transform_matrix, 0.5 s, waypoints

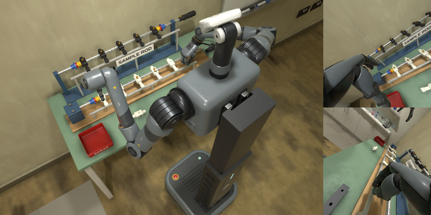R 482 -256 122, 1 4 -100, 12 99 4, 2, tips 16 36 123, 24 52 124, 6 56 125, -14 43 56. L 469 335 372, 0 0 -100, -100 0 0, 96, tips 17 13 122, 29 -106 123, 6 -107 125, -18 -107 121. Base. Camera -333 512 1390, 44 -30 -85, -61 -79 -4
right matrix: -0.993 0.120 0.013 0.482 0.120 0.992 0.038 -0.256 -0.008 0.040 -0.999 0.122; gripper: 0.002; thumb: 0.016 0.036 0.123; index: 0.024 0.052 0.124; middle: 0.006 0.056 0.125; ring: -0.014 0.043 0.056
left matrix: 0.000 -1.000 -0.001 0.469 -1.000 0.000 0.000 0.335 0.000 0.001 -1.000 0.372; gripper: 0.096; thumb: 0.017 0.013 0.122; index: 0.029 -0.106 0.123; middle: 0.006 -0.107 0.125; ring: -0.018 -0.107 0.121
base: 0.000 0.000 0.000

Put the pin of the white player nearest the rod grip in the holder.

right matrix: -0.993 0.122 -0.002 0.403 0.122 0.993 0.011 -0.311 0.003 0.011 -1.000 0.080; gripper: 0.000; thumb: 0.018 0.049 0.119; index: 0.023 0.045 0.121; middle: 0.006 0.047 0.121; ring: -0.013 0.043 0.056
left matrix: 0.000 -1.000 -0.001 0.469 -1.000 0.000 0.001 0.337 -0.001 0.001 -1.000 0.371
base: 0.001 0.000 0.001
